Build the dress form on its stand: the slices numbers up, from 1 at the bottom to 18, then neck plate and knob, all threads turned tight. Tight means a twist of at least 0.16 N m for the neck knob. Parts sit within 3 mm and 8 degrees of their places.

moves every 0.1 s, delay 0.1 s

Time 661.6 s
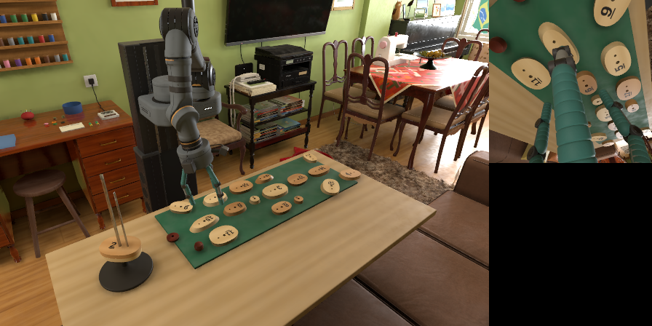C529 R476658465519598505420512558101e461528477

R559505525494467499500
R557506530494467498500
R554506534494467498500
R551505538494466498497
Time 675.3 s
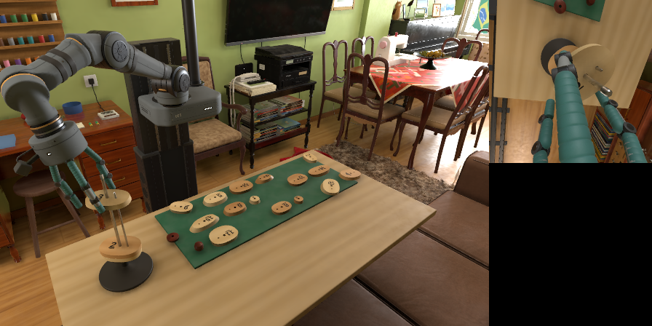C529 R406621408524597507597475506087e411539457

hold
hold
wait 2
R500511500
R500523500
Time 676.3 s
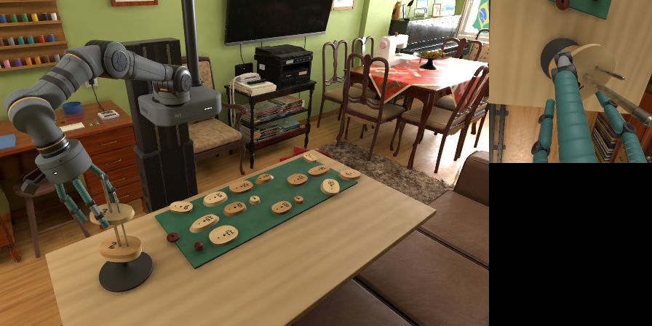C529 R406637408524597508597475506087e411549453

R499541499
R499537500
R499527500
R500517500500500501512
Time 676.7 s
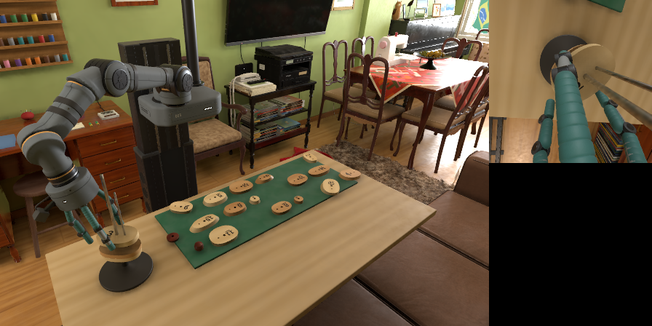C529 R406655408524597508597475506087e410558451

R500508500
R499503499
R499501500
hold
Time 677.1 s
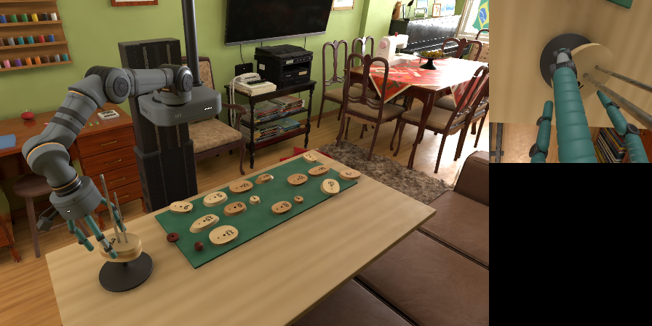C529 R406658408523597508597476506099e410560451

hold
hold
hold
hold
R498490500
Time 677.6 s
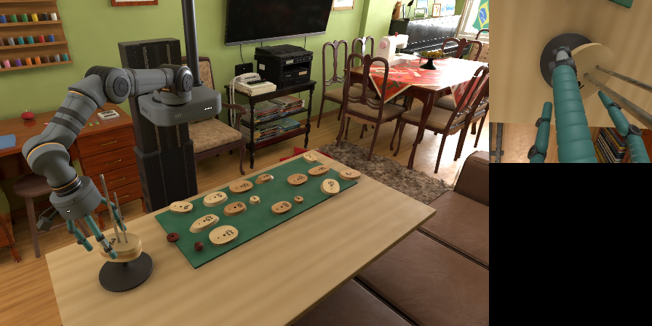C529 R406658408523597508597476506099e410560451

R493482500
R475480501499499500500
R459483506499496500500
R457489525497488500500
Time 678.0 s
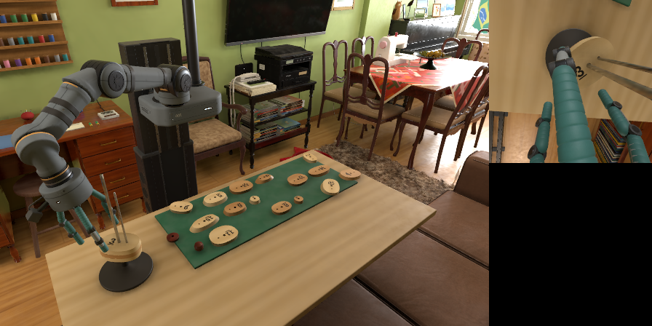C529 R396650409522597508597477509099e404556452

R469494544495478500500
R494497555493471501500
R517498556493467502500
R538501547494467503500
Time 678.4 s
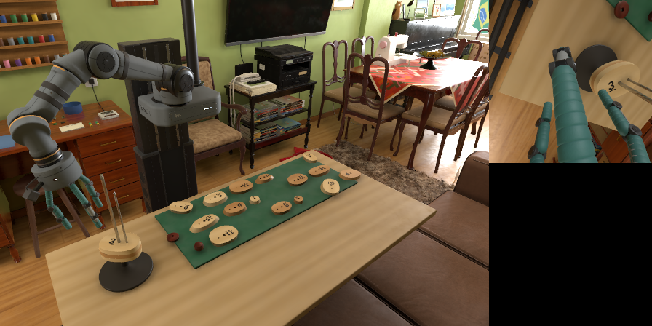C529 R390648430519598505585480548099e404542465

R551502534495469502500
R560504521496470502500
R563506511497472502500
R564506506498473502500
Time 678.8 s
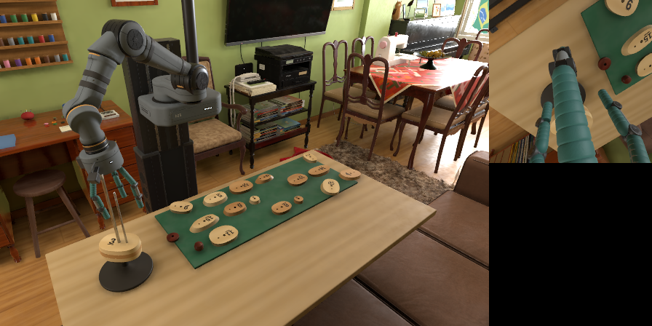C529 R414650441514599504556489582099e423533473

R564506504497473502497
R564506504497473501500
R564506505497473501500
R563506503497473501500
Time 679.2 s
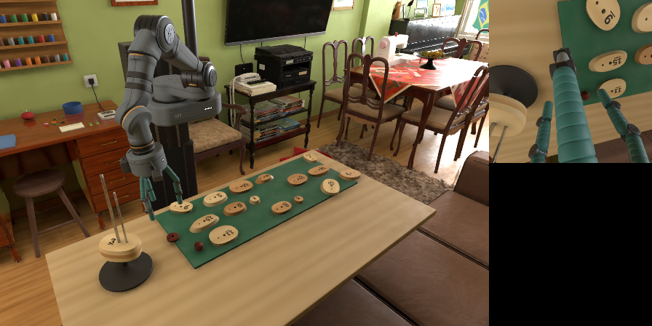C529 R442653444509599504518494598096e444532475

R563506503497473501500
R563506504498473502500
R563506505498473502500
R564507506498472501500
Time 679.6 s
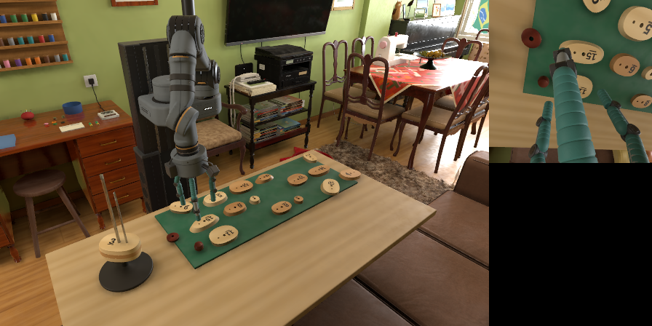C529 R470655447505600504476497597096e464533478

R563507509498472501500
R561506513498471502500
R560506518498470502500e545509519
R559506522499470501500
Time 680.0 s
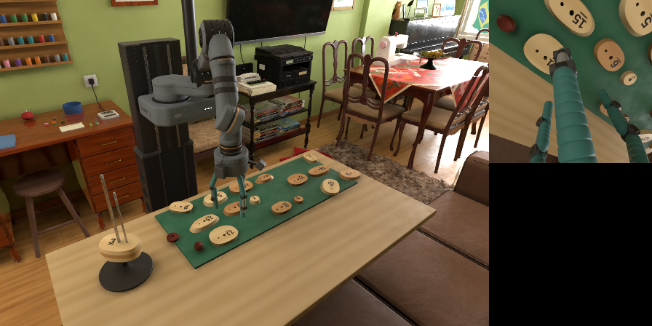C529 R496658454500600502436498577096e484536485

R558507526499470502500
R555507529500470502500
R553507533500469502500
R552507535500469502500
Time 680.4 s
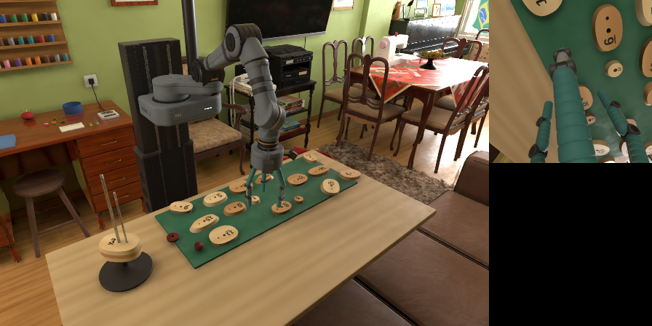C529 R520662468496600501408495540096e502540496

R552507537501469502497
R552507536502469502500
R551507536502470503500
R551507536502470503500
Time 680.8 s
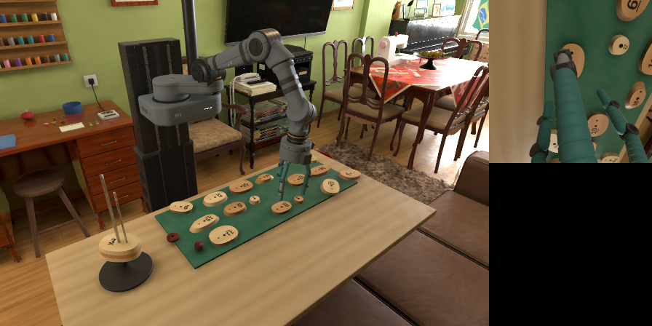C529 R542665485490600500401490493093e518546508

R551507536503470502500
R547507533503472502500
R539507527503477501500
R525511517502485500500
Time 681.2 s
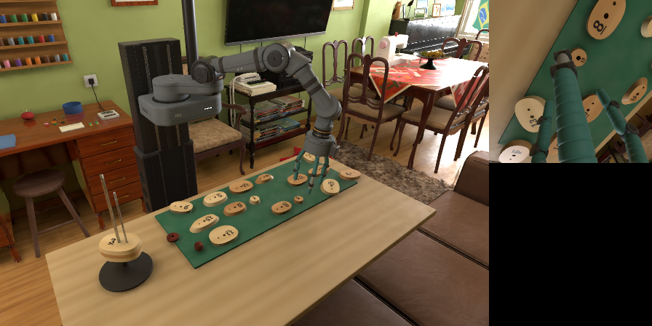C529 R562668501486599499413487453093e529558519

R512514507501493500500
R504509502
R501503499
R500500500500500499500
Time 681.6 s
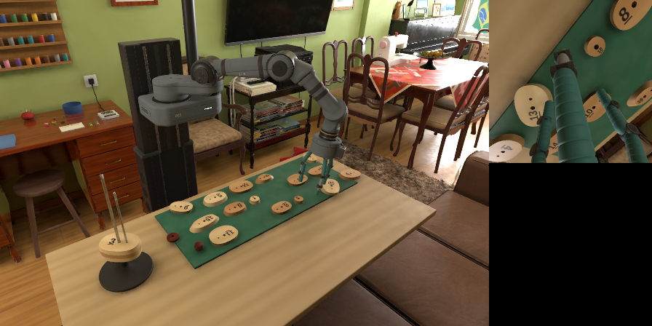C529 R565672503485599498416487447093e531563521

R500500500
hold
B500506500
B500518500
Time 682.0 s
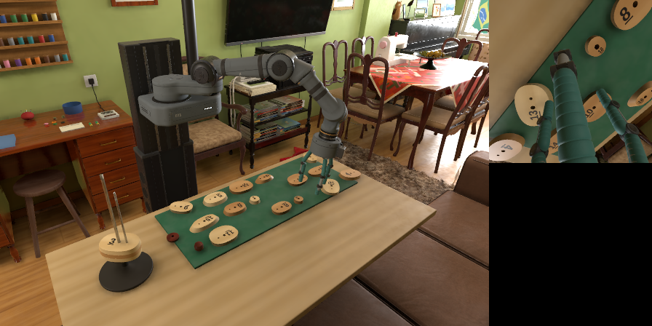C529 R565671503486599499416487447093e532563521

B500531500
B500542500
B500551500
B500558500
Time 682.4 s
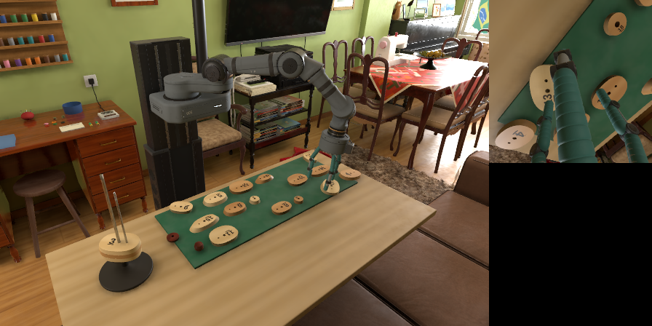C529 R579672514486599499416488447093e545563531

B500562499
B500563499
B500562500
B500557500
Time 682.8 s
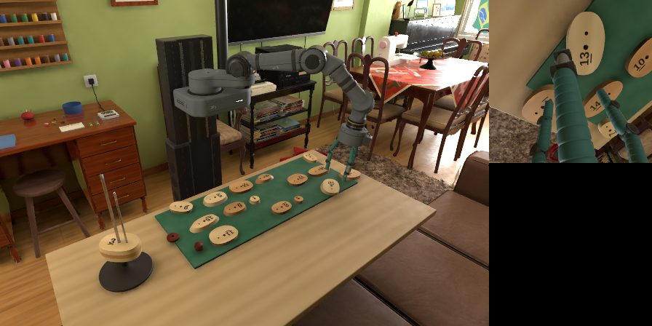C529 R601672530486599498416487447093e567563548

B500550500
B500541500
B500530500
B500518500
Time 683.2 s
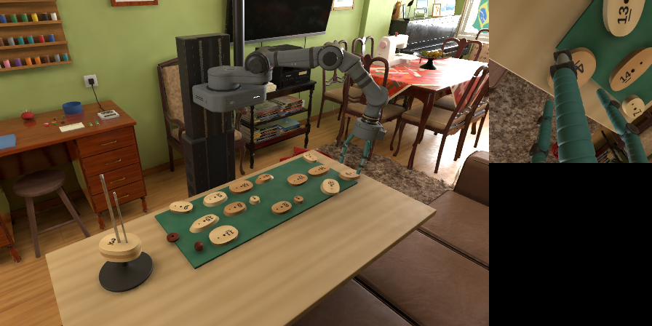C529 R617672542486599498416487447093e582563559

hold
hold
R499506499 B500500500
R500514500
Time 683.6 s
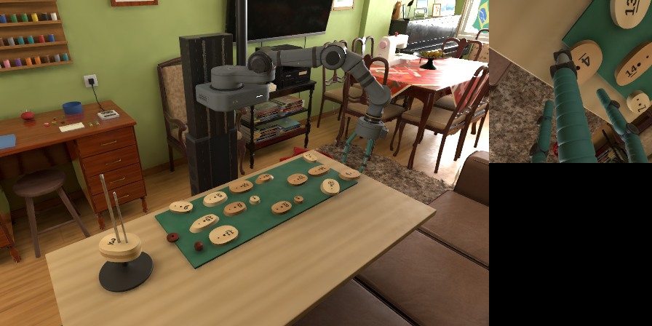C529 R617672542486599498416487447093e584564560

R501518501
R500516500
R499513498500499499500
R499511499500499499480
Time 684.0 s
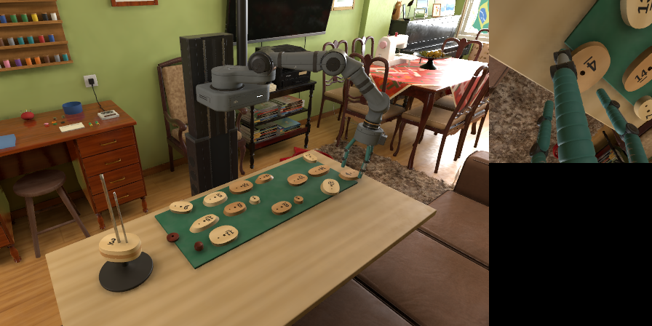C529 R617680542486599498416487447093e585569560

R500507500
R500503500
hold
hold
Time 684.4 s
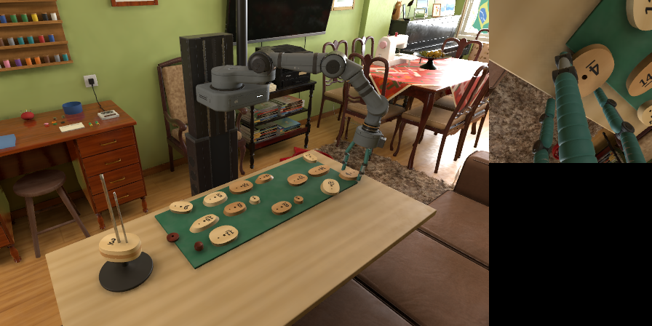C529 R617681542486599498417488446083e585571559

hold
hold
hold
hold
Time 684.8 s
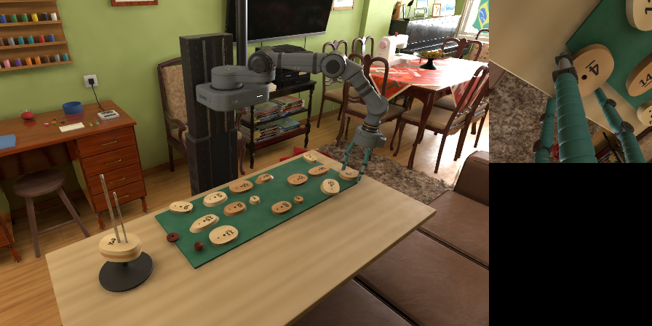C529 R617681542486599498416488446082e585571559

R501499500
R501496500
R500487500
R499479500
R499476500
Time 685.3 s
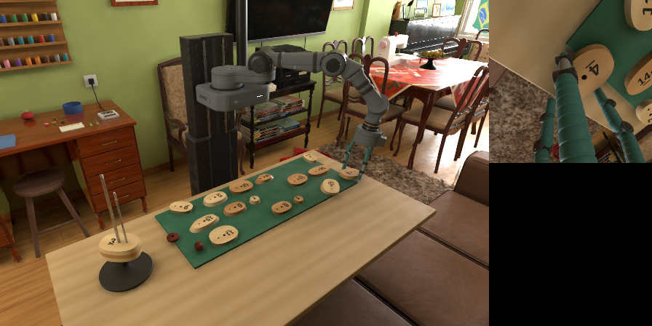C529 R618678542487599498416488446081e584566560

R499478500
R500487500
hold
hold
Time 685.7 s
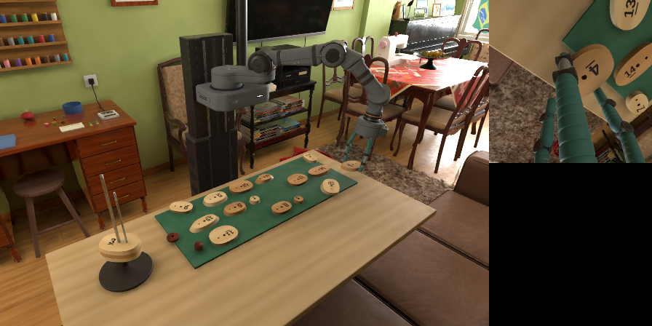C529 R617670542487599498416488446081e583561560

hold
hold
R500500501
R501500501
hold
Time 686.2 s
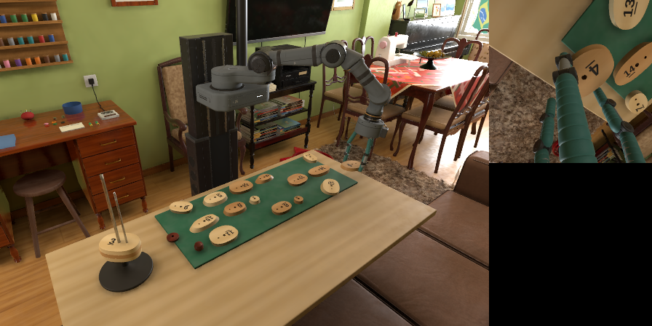C529 R618670542486599498416488446081e584561560

hold
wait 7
B500498500
B500496500
B500495500
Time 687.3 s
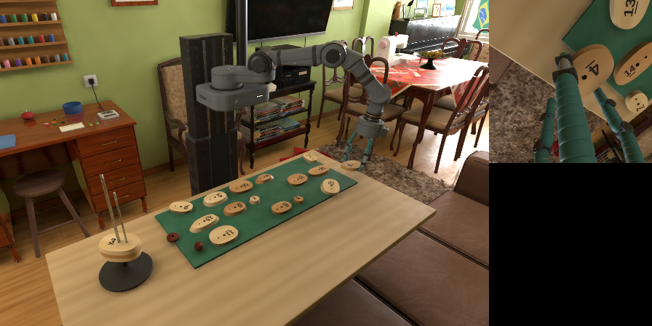C529 R617670542486599498417488446081e583561560

B500494500
B500493500
B500492500
B500491500
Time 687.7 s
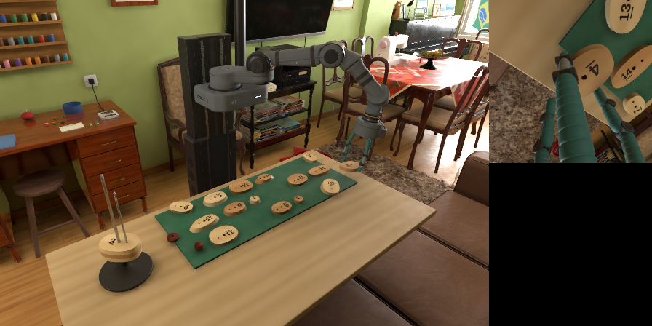C529 R615670540486599498416488446081e581561558

B500491500
B500490500
B500490500
B500490500
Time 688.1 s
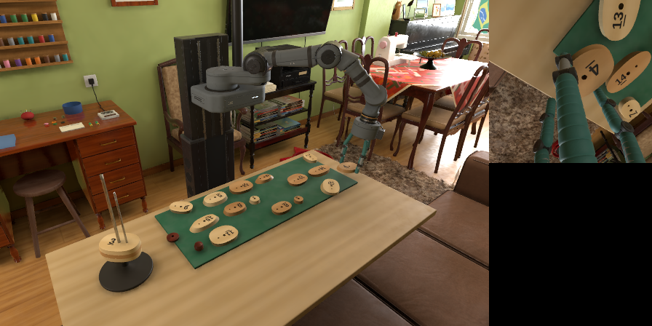C529 R612670538486599498416488446081e577561555

B500490500
B500490500
B500490500
B500491500
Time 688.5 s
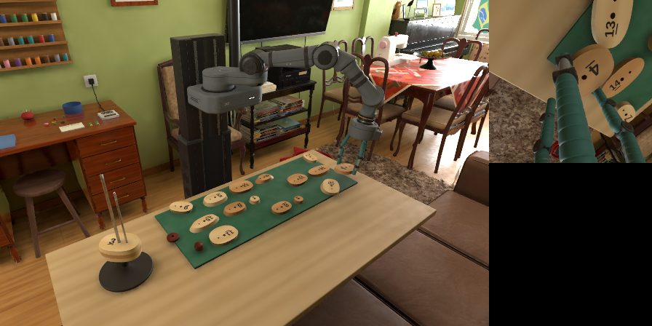C529 R608670535486599498416488446081e574561553

B500492500
B500493500
B500494500
B500495500
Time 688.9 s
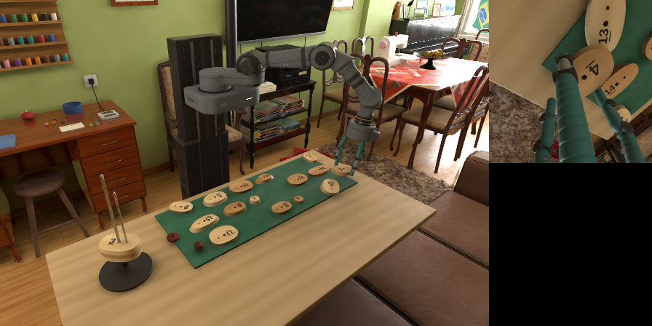C529 R605670533486599498416488446081e571561551

B500496500
B500497500
hold
B500499500
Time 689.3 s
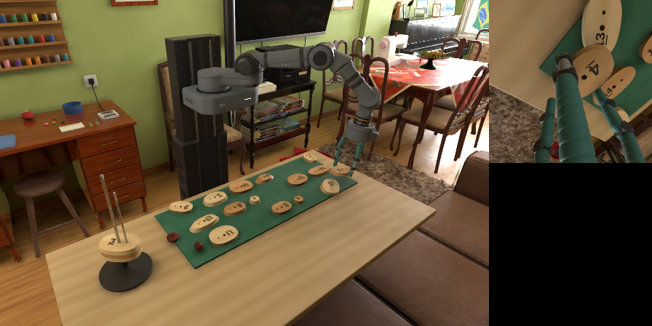C529 R604670532486599498416488446081e570561550

B500498500
B500497500
B500496500
B500495500
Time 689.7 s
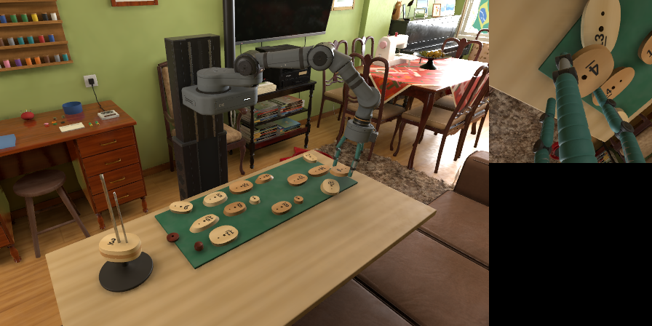C529 R603670532486599498417488446081e569561549

B500493500
B500492500
B500492500
B500491500
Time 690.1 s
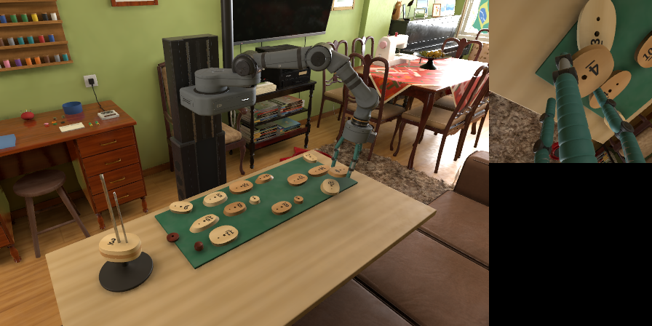C529 R601670530486599498417488446081e566561547

B500490500
B500490500
B500490500
B500490500
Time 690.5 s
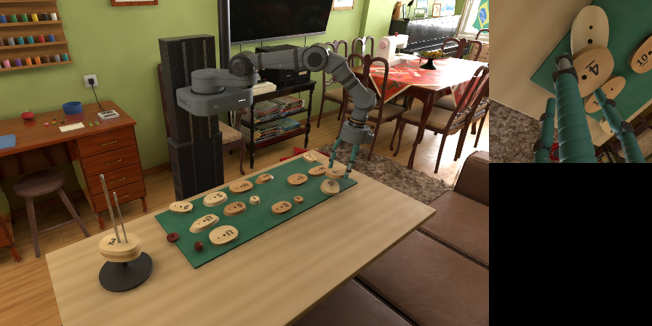C529 R597670527486599498416488446081e563561545

B500490500
B500490500
B500491500
B500492500
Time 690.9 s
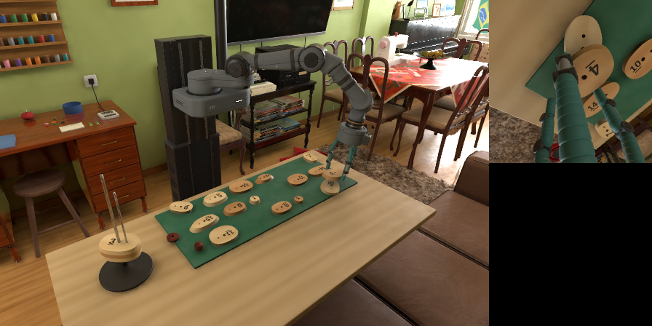C529 R594670524486599498416488446081e559561542

B500492500
B500493500
B500495500
B500496500
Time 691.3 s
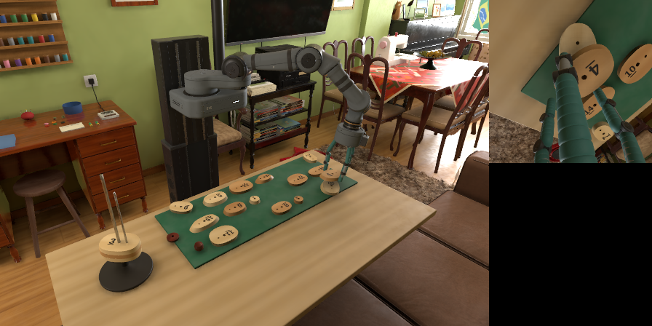C529 R591670522486599498416488446081e557561540

hold
B500499500
B500499500
B500498500
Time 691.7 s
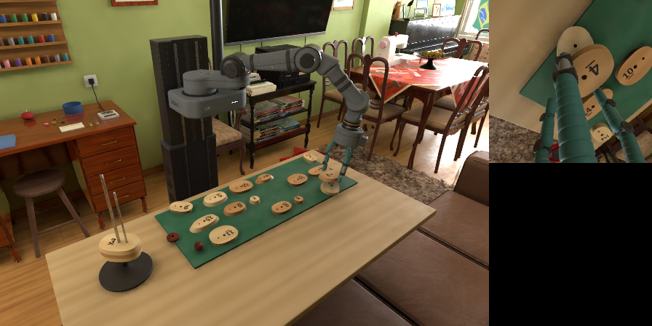C529 R591670522486599498416488446081e557561540

B500497500
B500496500
B500495500
B500494500
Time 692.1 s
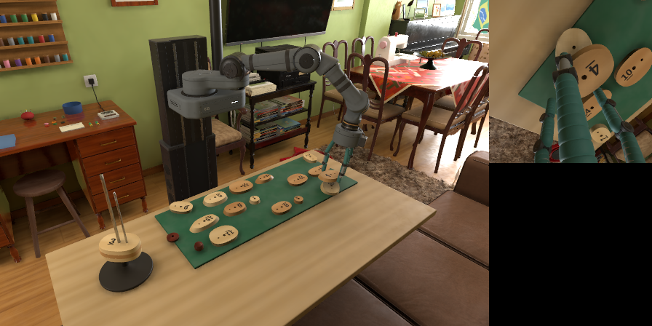C529 R590670521486599498417488446081e555561539

B500492500
B500491500
B500491500
B500491500
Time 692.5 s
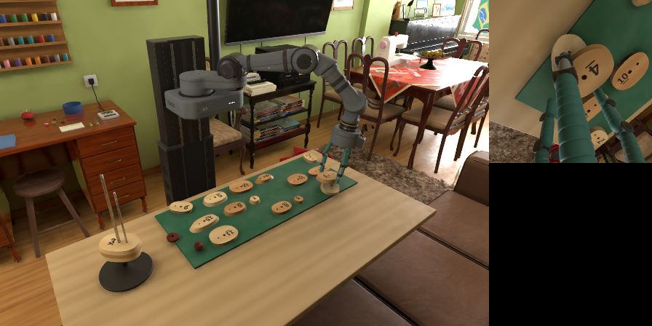C529 R587670519486599498417488446081e552561537

B500490500
B500489500
B500489500
B500490500
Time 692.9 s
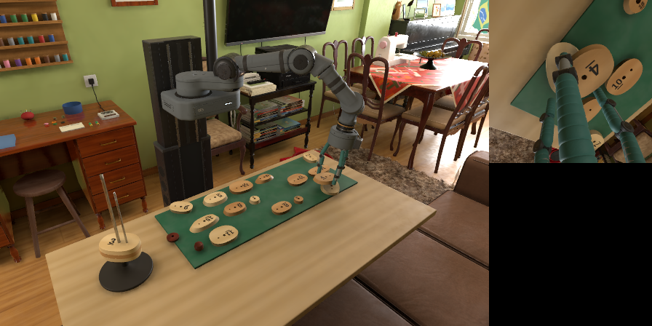C529 R583670516486599498417488446081e549561534

B500491500
B500491500
B500491500
B500492500
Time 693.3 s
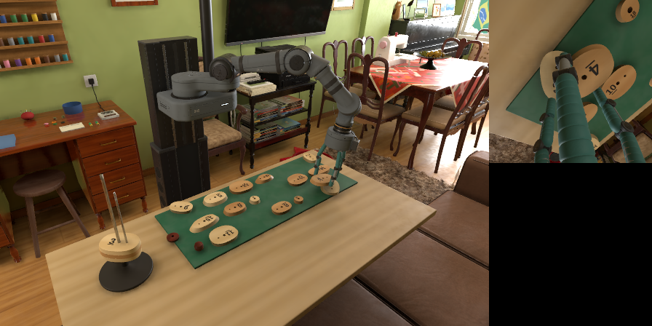C529 R580670514486599498417488446081e545561531

B500493500
B500494500
B500496500
B500497500
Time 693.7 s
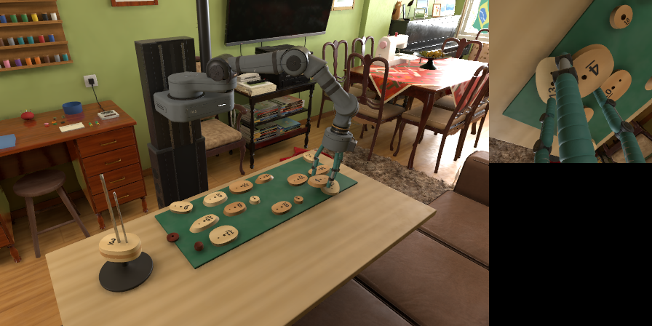C529 R577670512486599498416488446081e543561530

hold
hold
B500499500
B500497500
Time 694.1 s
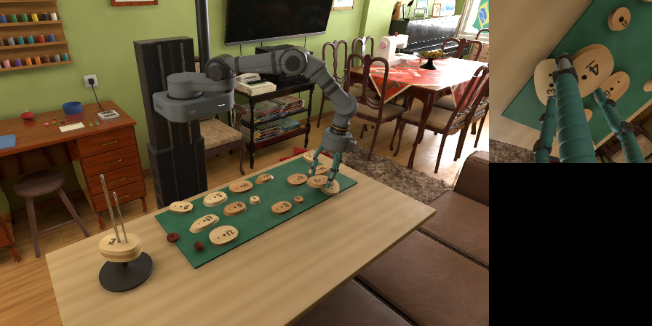C529 R577670512486599498416488446081e543561530

B500496500
B500495500
B500493500
B500492500
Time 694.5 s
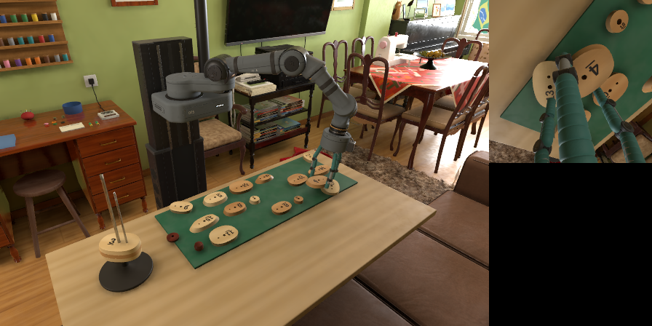C529 R576670511486599498416488446081e541561528

B500491500
B500491500
B500490500
B500490500
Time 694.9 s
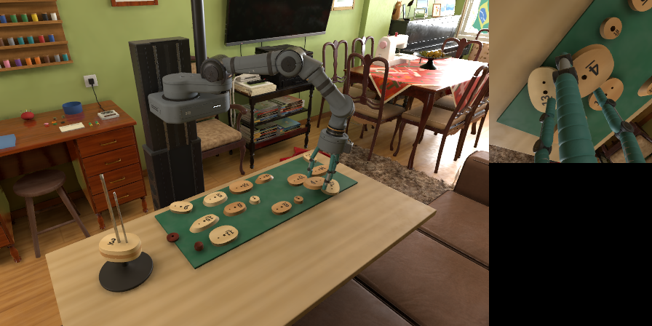C529 R572670508486599498416488446081e538561526

B501490500
B501490500
B499490500
B499491500
